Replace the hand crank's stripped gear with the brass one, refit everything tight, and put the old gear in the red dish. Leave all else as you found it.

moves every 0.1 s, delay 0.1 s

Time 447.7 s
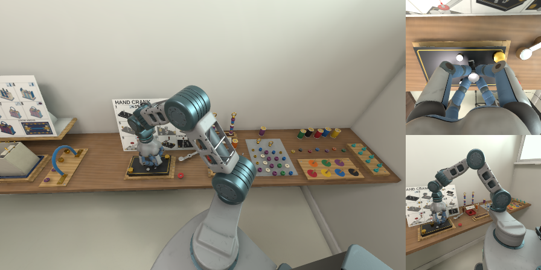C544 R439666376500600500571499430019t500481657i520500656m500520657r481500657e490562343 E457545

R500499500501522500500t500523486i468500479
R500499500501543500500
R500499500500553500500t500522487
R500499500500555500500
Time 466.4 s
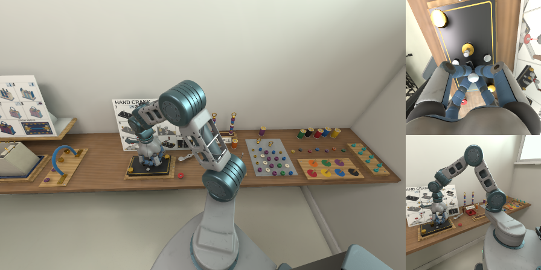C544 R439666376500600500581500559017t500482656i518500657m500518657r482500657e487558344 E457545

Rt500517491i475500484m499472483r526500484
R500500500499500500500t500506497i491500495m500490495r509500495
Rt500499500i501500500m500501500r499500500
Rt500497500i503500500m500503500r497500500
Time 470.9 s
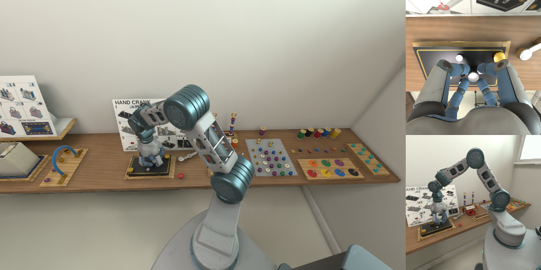C544 R439666376500600500572500430029t500477657i525500657m500525657r475500657e489561343 E457545

Rt500504500i496500500m500496500
Rt500505500i496500500m500496500r504500500
Rt500499500i496500500m500496500r504500500
Ri500500501m500501500r504500500
Rt500507497i491500496m500491496r508500496
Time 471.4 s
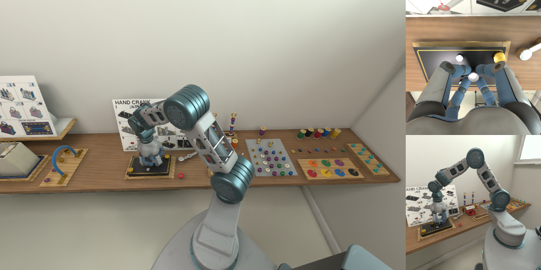C544 R439666376500600500572500430023t500479658i521500658m500521658r479500657e489561344 E457545

Rt500519491i475500485m500475486r524500486
R500500500500504500500t500523488i467500479m500468480r531500480
R500499500500522500500i469500480e501503500
R500499500500542500500
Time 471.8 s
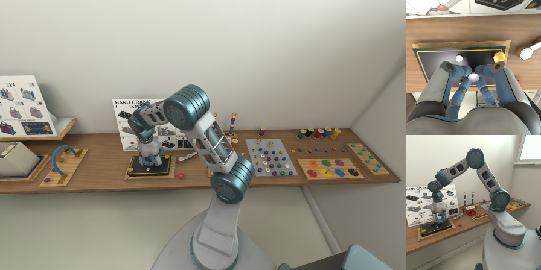C544 R439666376500600500567500426018t500482657i519500657m500519656r481500656e489561343 E457545

R500499500500552500500t500522487i468500479m500468479r531500479
R500499500500554500500t500525485i465500475m500465475r535500475
R500499500500554500500t500527482i461500471m500461471r538500471
R500500501500555500500t500530480i461500469m500462470r539500469
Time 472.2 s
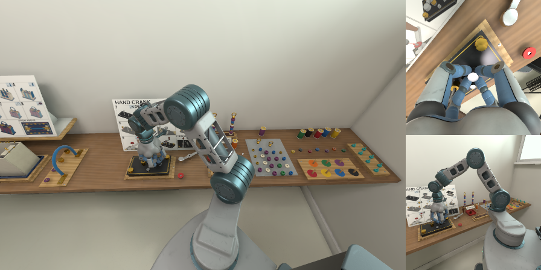C544 R439666376499600501499501400017t500482657i518500656m500518656r481500657e489561344 E457545

R499499500499555499500t500529481m500461470e497501501
R500499500500555499500
R500499500500555499500
R500499500499554500500
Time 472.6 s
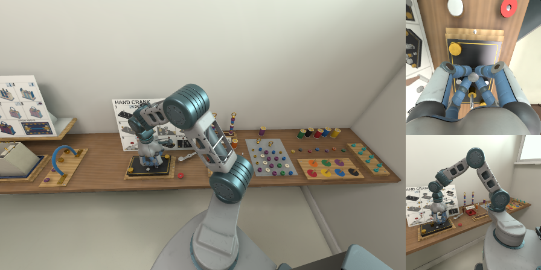C544 R439666376500600501427500432017t500482656i518500656m500518656r482500656e489561343 E457545

R500499500500554500500e501502500
R500499500500554500500
R500499500500554500500
R499500502499556500500i463500472m500461469r541500468
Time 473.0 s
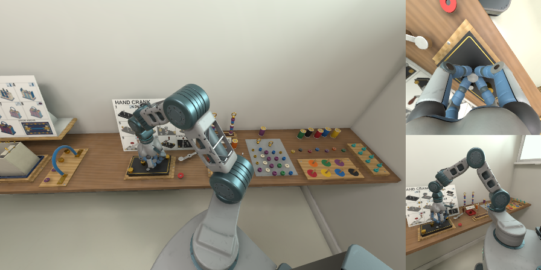C544 R439666376499600501400499504017t500483656i517500656m500519657r481500657e489561343 E457545

R499499501499555499500
R499499501500555499500
R499499501499555500500
R500499501500554500500
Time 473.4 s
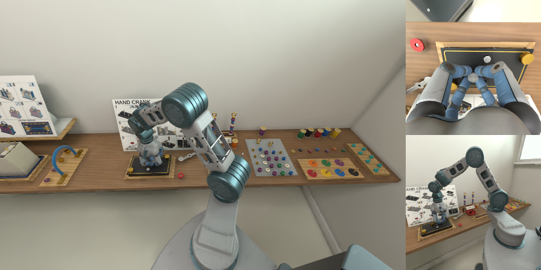C544 R439666376500600500435500576017t500482656i517500656m500518656r481500656e488560344 E457545

R500499501500554500500
R500499501500554500500e502501500
R500499501500554500500
R500500502499553499500t500527482i462500469m499458467
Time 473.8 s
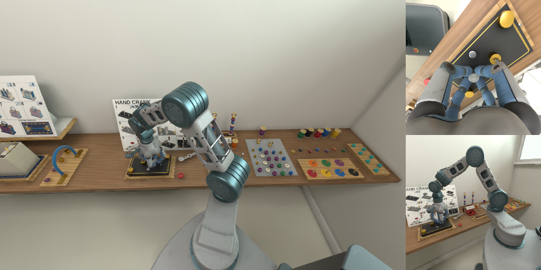C544 R439666376499600501497499600017t500484656i517500657m500520657r481500656e489559343 E457545

R500499501499534498500i462500470m499459468r539500470
Rm499460469
R500499500499503500500m499459469
Rm499460469
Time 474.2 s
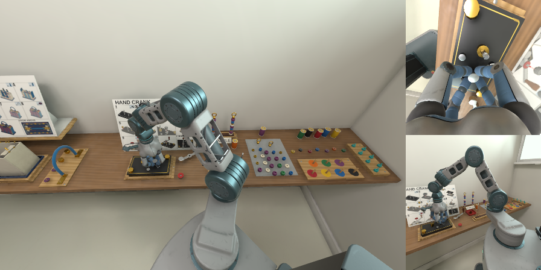C544 R439667376500600501544499590017t500483656i517500656m500519656r481500656e488559344 E457545

Ri462501471m499460469
Ri462501471m498460469r539501470
Ri462501471m498460469r539501470
R500498500i462501471m498459469r539501470
Ri462501471m498459469r539501470
Ri462501471m498459468r539501470
Ri462501471m498459468r539501470
Ri462501471m498459468r539501470
Rt499527482i462501471m498459468r539501470
R501498500500509500500t499527482i462501471m498459468r539501470
R501498500500522500500t499527482i462501471m498459468r539501470
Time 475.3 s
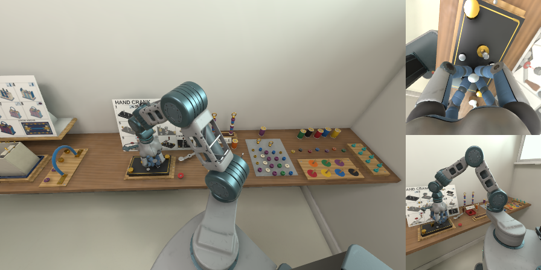C544 R439667376500600500544500590017t500483656i517500656m500519656r481500656e488559344 E457545

R500498500500524500500t499527482i462501471m498459468r539501470
Rt499527482i462501471m498459468r539501470
R501498500499505500500t499527482i463501471m498459468r539501470
Rt499527482i463501471m498459468r539501470
